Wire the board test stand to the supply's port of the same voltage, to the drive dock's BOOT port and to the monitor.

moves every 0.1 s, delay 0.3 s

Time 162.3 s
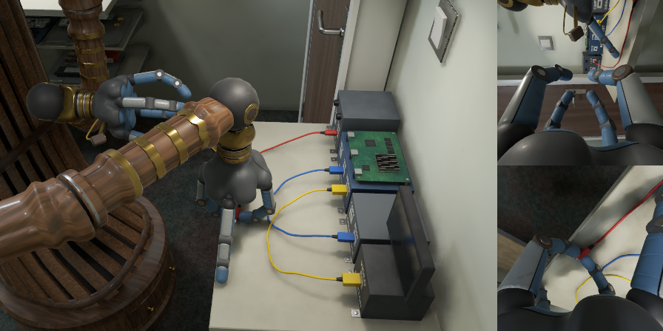C544 R490670389500600500599500483009t500486663i646500657m500514663r358500661e413598320 L462636434600503494493571430047t500534679i534500678m500466678r466500679e385697521

Ri492500506r509500507
Ri492500506r509500507
Ri492500506
Rr509500506
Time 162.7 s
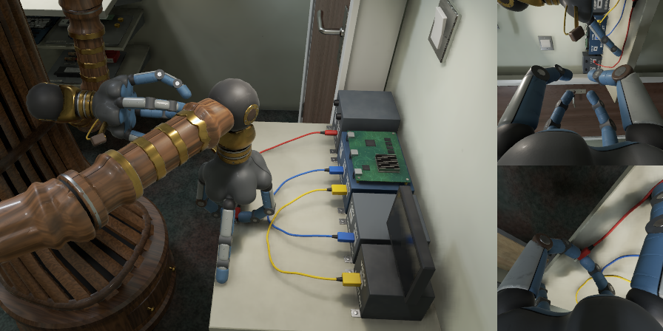C544 R490670389500600500599500483006t500487661i640500662m500513661r361500663e413598320 L462636434600503494493571430047t500534679i534500678m500466678r466500679e385697521

R499503502
hold
R499499501500500500500
R499494501
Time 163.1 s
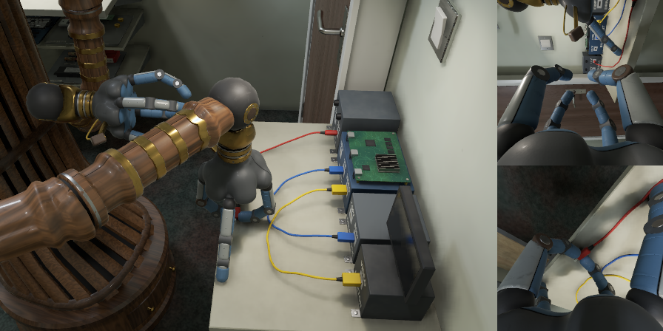C544 R490670389500600500599500483006t500487661i639500663m500513661r363500665e413598320 L462636434600503494493571430047t500534679i534500678m500466678r466500679e385697521

R500487502i492500505r508500505
R500479503500499500500i492500505r508500505
R502472506500493500500i492500505r508500505e507482503
R504469510500486500500i492500505r508500504e511479506
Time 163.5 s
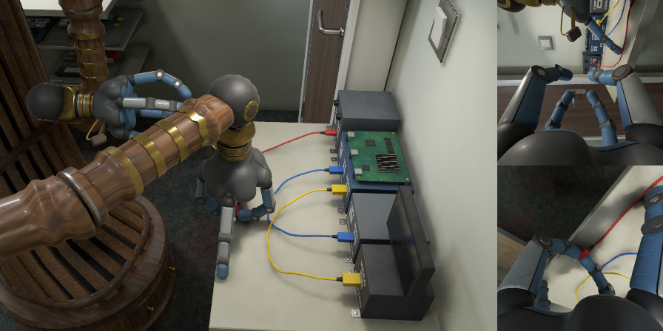C544 R490668389500600500599500483006t500487661i633500667m500513661r369500669e413598320 L462636434600503494493571430047t500534679i534500678m500466678r466500679e385697521

R507473514500480500500i491500505e514483509
R508479516500477500500e515487510 Le502499498
R510484518500476500500i495500502r504500502e517489513
R511488521500476500500i496500502r504500502
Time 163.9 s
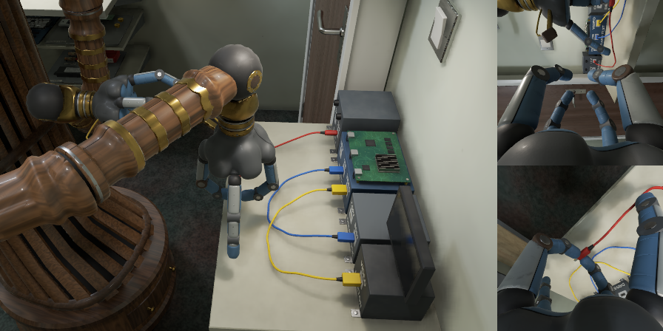C544 R492656392500600500600500498006t500487661i624500673m500513661r379500675e415591321 L462636434600503494493571430047t500534679i534500678m500466678r466500679e385698521

R511492523500476500500
R512494523500476500500
R512496524500476500500
R513498524500476499500e519497518
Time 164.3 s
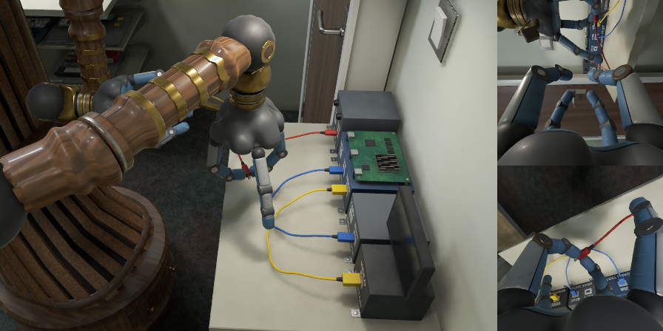C544 R497649400500600500594500535006t500487661i617500677m500513661r383500677e422586326 L462636434600503494493571430047t500534679i534500678m500466678r466500679e385698521

R513498524500476499500e518495519
R512498523500477500500e518497519 L500501501
R512499524500477500500e517498520 L505501501
R512499524500476499500e517499520 L511501501
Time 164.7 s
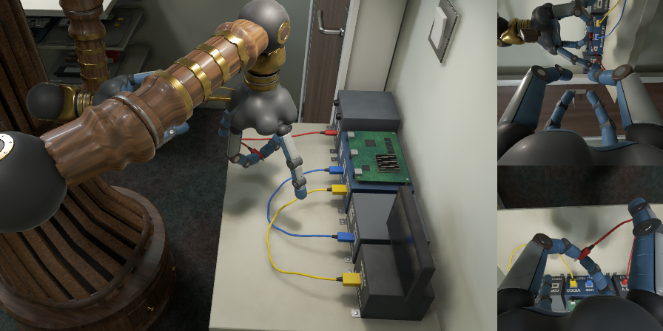C544 R503647410500600500574500568006t500487661i616500677m500513661r384500677e431585334 L462636434600503494493571430047t500534679i534500678m500466678r466500679e385697521

R513498524500476499500e516499521 L518501501e507501496
R513498524500476499500e515497520 L522500500
R512499524500476499500 L516501500e508501495
R511498522500477499500 L508500501
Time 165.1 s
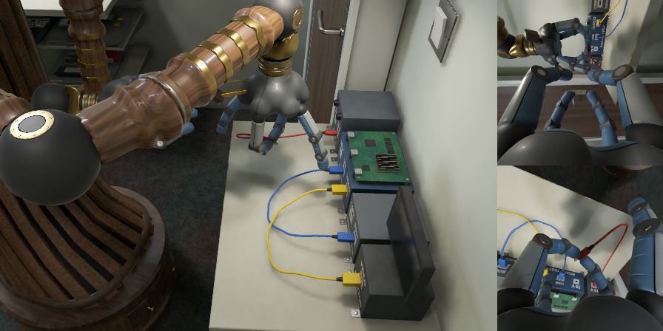C544 R509646421500600500544500590006t500487661i616500677m500513661r384500677e439584343 L466636434600503494494571430047t500534679i534500678m500466678r466500679e386697521

R507499515500484500500 L502501501
R503499508500492500500
R500500503
R499500501500500499500
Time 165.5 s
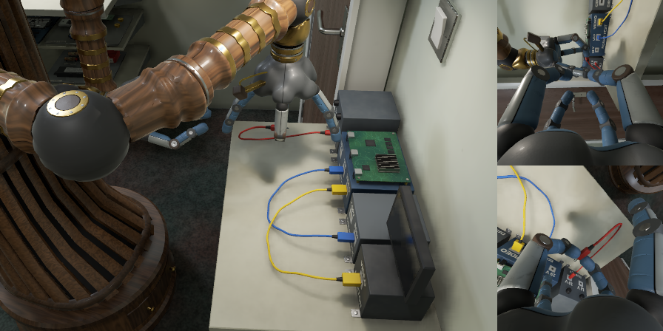C544 R514646430500600500510500600006t500487661i616500677m500513661r384500677e445584352 L472636434600503494494571430047t500534679i534500678m500466678r466500679e388697519

hold
hold
R499501501
hold
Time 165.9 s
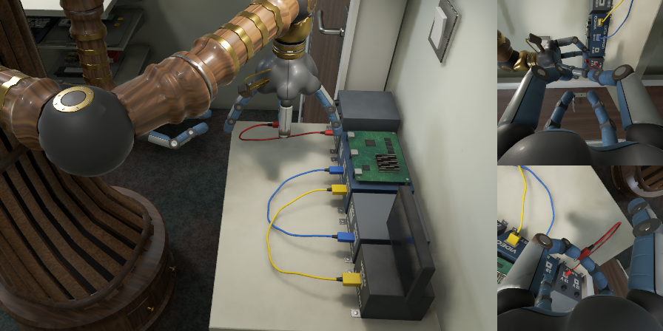C544 R515645431500600500506500600006t500487661i616500677m500513661r384500677e446584354 L472636434600503494493571430047t500534679i534500678m500466678r466500679e388697520

hold
R499501501
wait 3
L510500500502500500500
L521500500505500500500
R499501500 L527500500508500501500
L531500500509500501500
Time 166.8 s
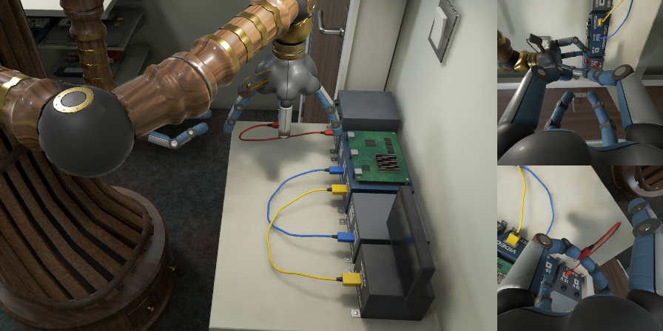C544 R515646431500600500506500600006t500487661i616500677m500513661r384500677e446584353 L472636434600503494493571430047t500534679i534500678m500466678r466500679e388697520

L533499499507500500500
L532500500504501500500t500498500i498500500m500502500r503500500
L532501500t500492500i493500500m500508500r509500500
L531503500t500494500i495500500m500505500r505500499
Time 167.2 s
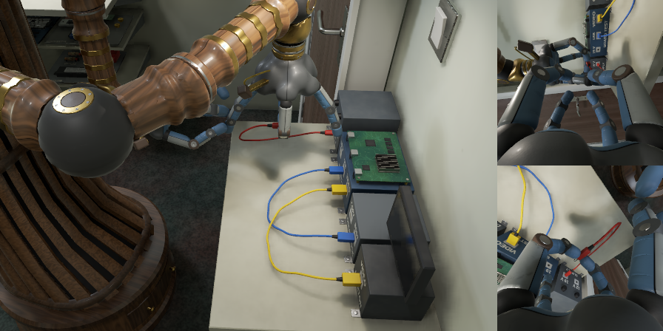C544 R515646431500600500506500600006t500487661i616500677m500513661r384500677e446584353 L484636433600505495493578438047t500534679i534500678m500466678r466500679e394697516

L527510499500500500500t500497498i495500498m500505498r506500497
L520519500t500499500i499500500m500502500r502500500
L510519500t500497501i497500501m500503501r503500501
L502514500t500498501
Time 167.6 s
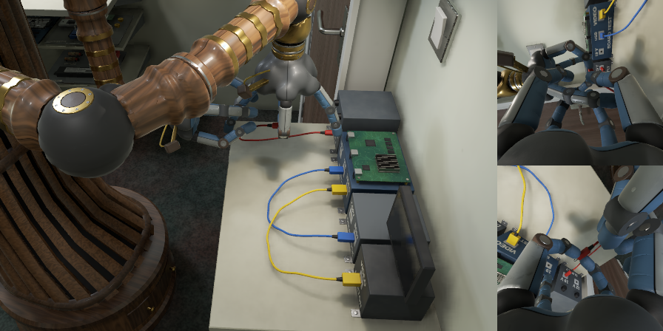C544 R515646431500600500506500600006t500487661i616500677m500513661r384500677e446584353 L499636432600505495493580441036t500527679i529500679m500471679r472500679e400696514

L501507501t500496500i496500500m500505500r504500500
L501502501t500495500i494500500m500506500r505500500
Lt500495500m500505500r505500500
Lt500495500i495500500m500505500r505500500
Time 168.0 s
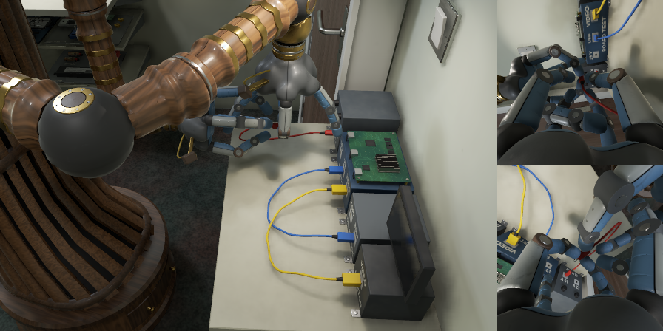C544 R515646431500600500506500600006t500487661i616500677m500513661r384500677e446584353 L505643432600505495493580441031t500525679i526500679m500474679r475500679e399697516

Lt500495500i494500500m500506500r505500500
L500501500t500495500i494500500m500506500r505500500
Lt500495500i494500500m500506500r506500500
Lt500495500i494500500m500506500r506500500
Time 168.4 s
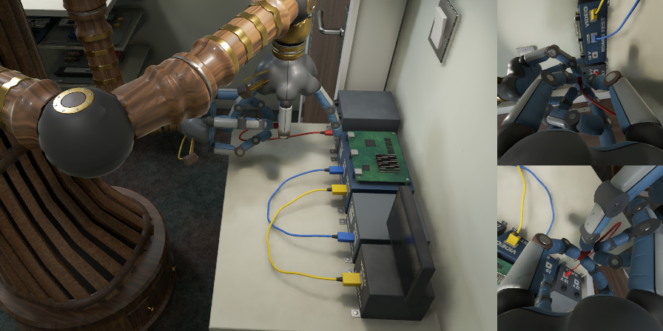C544 R515646431500600500506500600006t500487661i616500677m500513661r384500677e446584353 L505644432600505495493580441019t500519679i521500679m500480679r480500679e398697516

L499500501t500495500i494500499m500506499r506500499
Li498500499m500502499r506500499
Lt500500499r507500499
Lt500496498i495500498m500505498r504500498
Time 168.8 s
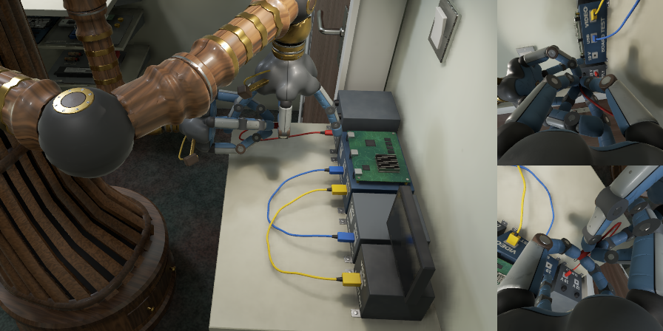C544 R515646431500600500506500600006t500487661i616500677m500513661r384500677e446584353 L505644432600505495493580441007t500513679i514500680m500487680r487500680e399697516

Lt500493496i490500495m500510495r508500494
Lt500490495i486500493m500513493r511500492
Lr511500493
hold
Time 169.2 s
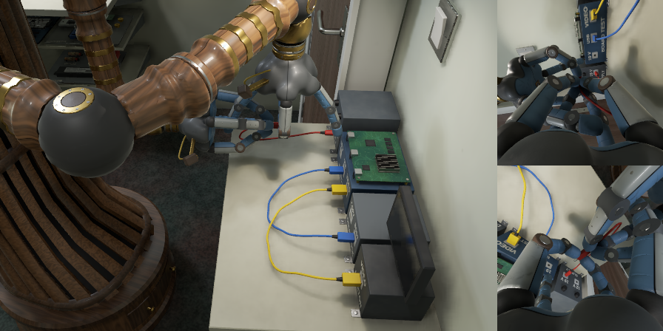C544 R515646431500600500506500600006t500487661i616500677m500513661r384500677e446584353 L505644432600505495493580441004t500512679i513500680m500488679r490500680e399697516

Rt500508495m500487491 Lm500512493
Rt500503498m500495497 Li487500493r511500493
Rt500499500m500501500 Lt500491495m500513493r512500493
Rt500499500 Li486500492
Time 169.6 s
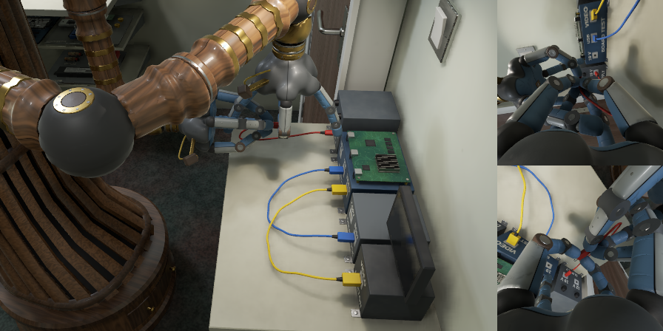C544 R515646431500600500506500600006t500487661i616500677m500513661r384500677e446584353 L505644432600505495493580441001t500511679i512500679m500490679r490500679e399697516

Rt500498499m500501499 Lm500513492
Rt500498499m500502499 Lt500490495
Rt500494500i506500497m500505500r495500497 Lm500514492r513500493
Rt500494501i517500491m500506501r483500491 Lt500490494i485500491r513500492
Ri517500490r483500490
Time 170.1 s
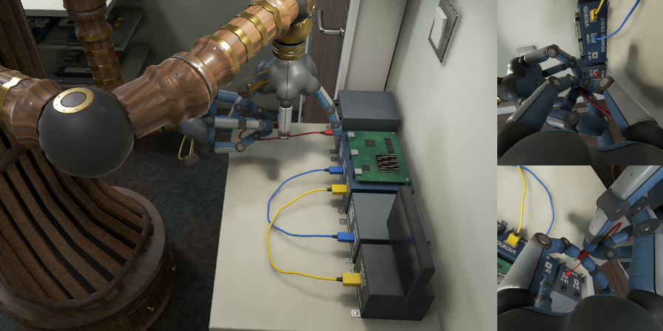C544 R515646431500600500506500600010t500485661i616500677m500515662r384500677e446584353 L505644432600505495493580441001t500511679i512500679m500490679r491500679e399697516

Rt500498501i516500489r484500489 Lt500490494i484500491m500515491r514501492
Ri513500490r491500494
Ri512500491r490500493 Lt500489494
R501499501i509500493r485500489 Li484500490m500516491r514501491
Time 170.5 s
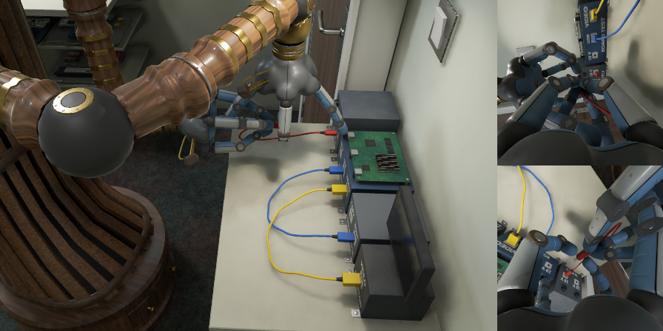C544 R515646431500600500506500600022t500479662i630500670m500521662r371500671e446584353 L505644432600505495493580441001t500510679i512500679m500490679r491499679e399697516

R505498500r482500486 Li483500490r515501491
R509496500i506500495r480500484 L501501501
R511489500i507500494r477500482e504489507
R510480500i507500494r474500480 Le503500499
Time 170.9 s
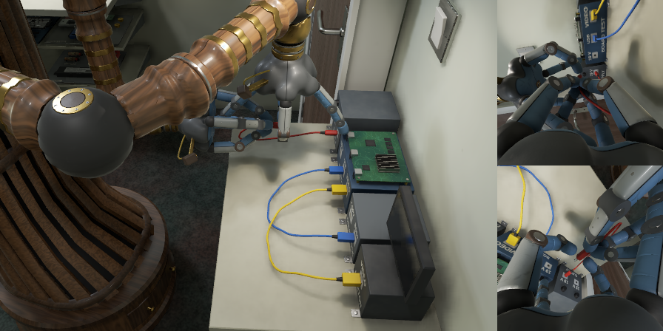C544 R515646431500600500506500600023t500478662i639500664m500522662r371500670e446584353 L505644432600505495493580441001t500510679i512500679m500490679r491499679e399697516

R504469501i506500494r478500482
R496464502i502500498r498500498
R492463501i499500500r504500504e498478500
R490471501
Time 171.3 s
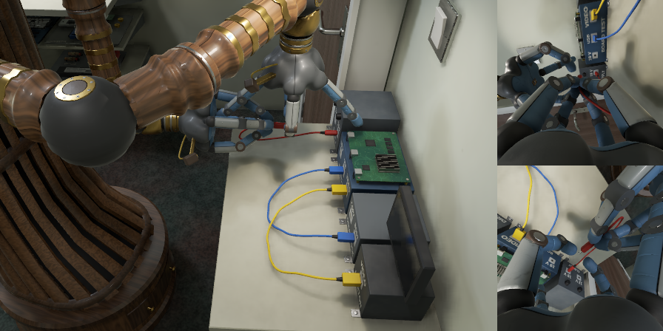C544 R518641431500600500506500600023t500478662i645500658m500522662r353500657e447581355 L505644432600505495493580441001t500510679i512500679m500490679r491500679e399696516

R493482500i499500501r504500503
R497493501r502500502
R499498501
hold
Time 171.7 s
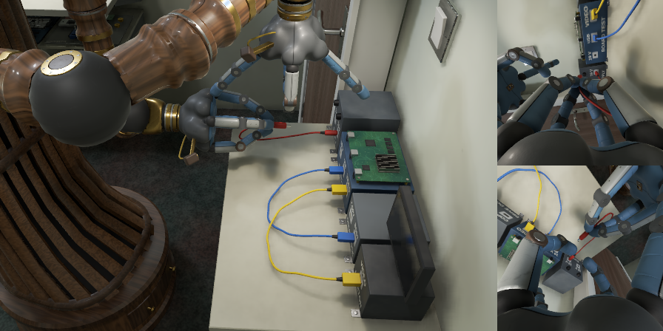C544 R516626431501600500506500600023t500478662i646500657m500522662r352500656e447573355 L505643432600505495493580441001t500510679i512500679m500490679r491500679e399697516

hold
hold
hold
R494500490499500498500t500494501m500506501 L506503500499500502500
R489499478498500495500t500488501m500512501 L515506498497500505500
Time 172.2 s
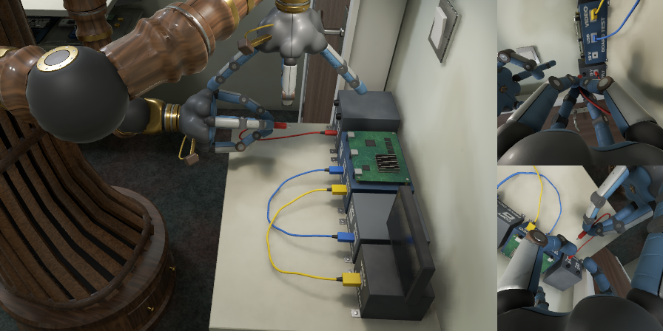C544 R515624431500600500506500600023t500478662i646500657m500522662r354500658e446572355 L505644432600505495493580441001t500510679i512500679m500490679r491500679e399697516

R483498464498500491500t500486505m500516507e473496462 L523508497495500507500
R479498455498500489500t500489507m500513508e464496454 L529511496495500509500
R477498451498500489500e458499452 L531513496494501511500
R477498451498500489500e456503455 L531513497494501511500
